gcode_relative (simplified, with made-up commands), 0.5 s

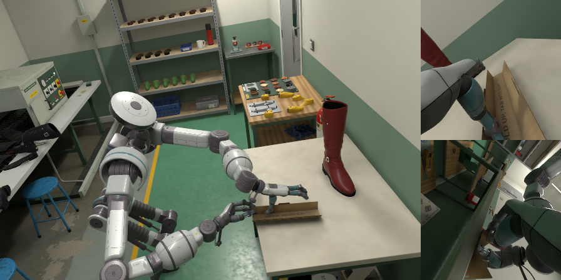R 708 -282 830, 100 5 0, -5 100 5, 0, tips 21 49 153, 30 65 154, 6 66 155. L 880 -294 841, 32 2 -95, -94 -7 -32, 119, tips 21 41 132, 30 -160 131, 6 -160 131. Base. Camera 729 -1507 1954, -11 86 -49, 99 4 -16

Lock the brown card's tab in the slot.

T1 G91 G1 X1.3 Y-6.7 Z-1.6 A13.8 B0.6 C-0.1 S0.0
T1 M100 (middle) 0.3 -0.9 -0.3
T2 G91 G1 X-22.6 Y-56.0 Z52.3 A5.3 B0.4 C-0.8 S119.0
T2 M100 (thumb) 0.0 2.4 -0.7
